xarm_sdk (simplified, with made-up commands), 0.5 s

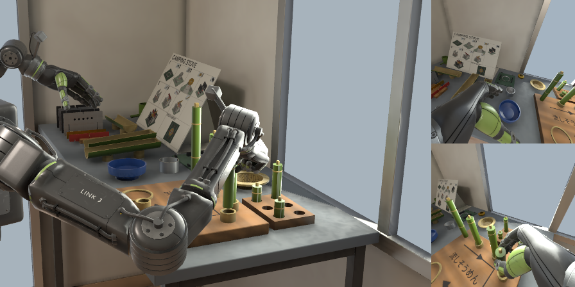R 519 -278 158, 2 63 -77, 100 1 4, 18, tips 16 28 125, 21 61 125, 4 61 125, -10 40 66, -21 39 59. L 449 249 217, 17 -68 -71, -97 -25 1, 96, tips 15 12 123, 21 -106 124, 4 -106 125, -13 -107 122, -28 -104 102. Base. Camera -388 -1268 582, 63 73 -27, 76 -65 2
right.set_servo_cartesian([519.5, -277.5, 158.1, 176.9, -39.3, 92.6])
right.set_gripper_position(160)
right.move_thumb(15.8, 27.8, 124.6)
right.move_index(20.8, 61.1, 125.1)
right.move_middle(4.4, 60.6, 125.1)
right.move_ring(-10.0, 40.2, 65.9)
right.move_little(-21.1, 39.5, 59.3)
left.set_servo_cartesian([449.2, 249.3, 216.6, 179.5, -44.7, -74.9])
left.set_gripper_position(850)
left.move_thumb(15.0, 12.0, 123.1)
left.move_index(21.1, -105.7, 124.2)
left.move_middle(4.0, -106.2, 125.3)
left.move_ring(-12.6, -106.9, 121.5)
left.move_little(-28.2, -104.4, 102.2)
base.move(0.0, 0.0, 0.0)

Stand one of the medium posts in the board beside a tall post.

right.set_servo_cartesian([519.8, -277.0, 143.5, 177.6, -38.0, 91.9])
right.set_gripper_position(30)
right.move_thumb(16.6, 38.4, 122.1)
right.move_index(20.4, 55.2, 123.6)
right.move_middle(4.6, 57.3, 124.2)
right.move_ring(-10.1, 40.2, 65.6)
right.move_little(-21.5, 39.5, 59.2)
left.set_servo_cartesian([449.1, 249.4, 216.7, 179.5, -44.7, -74.9])
base.move(0.0, 0.2, 0.0)
